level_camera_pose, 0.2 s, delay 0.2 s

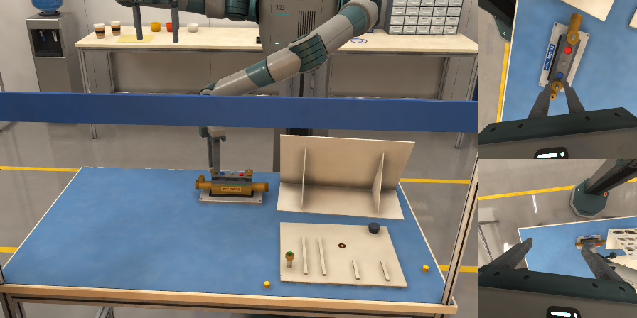R -285 371 1673, 0 100 0, 95 0 -32, 128. L -88 773 1471, 1 100 0, 36 -1 -93, 34. Base. Camera 889, 0 45 89, 100 0 0
R429593668500600500595500468128 L478693618501600500536499407034 B500500500

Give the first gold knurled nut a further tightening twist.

L480685618500600500565500424034
